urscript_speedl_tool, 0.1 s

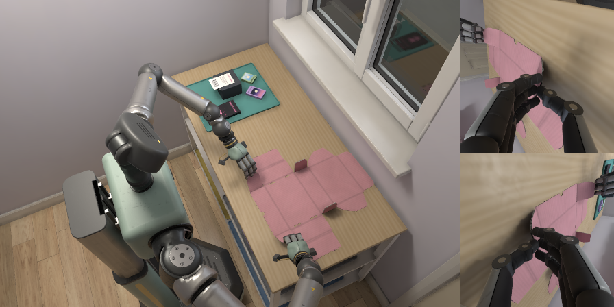R 137 1386 508, -12 72 69, -14 -70 70, 0, tips 0 -6 144, 23 1 145, 0 7 147, -23 1 145. L -16 1382 818, 46 71 -53, -47 71 53, 0, tips 0 7 144, 23 0 145, 0 -6 148, -23 -1 145. Base. Camera 2202, -6 83 55, 100 7 0

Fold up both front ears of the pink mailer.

speedl(in_tool([0.022, 0.082, 0.011, 0.00, 0.00, 0.00]), a=5) # right
rq_move(255) # right
set_thumb([0.000, -0.011, 0.002]) # right
set_index([0.000, 0.000, 0.000]) # right
set_middle([0.000, 0.014, 0.002]) # right
set_ring([0.000, 0.000, 0.000]) # right
speedl(in_tool([0.018, -0.075, 0.023, 0.00, 0.00, 0.00]), a=5) # left
rq_move(255) # left
set_thumb([0.000, 0.000, 0.000]) # left
set_index([0.000, 0.012, -0.007]) # left
set_middle([0.000, 0.000, 0.000]) # left
set_ring([0.000, 0.011, -0.001]) # left
set_base([0.000, 0.000, 0.00])
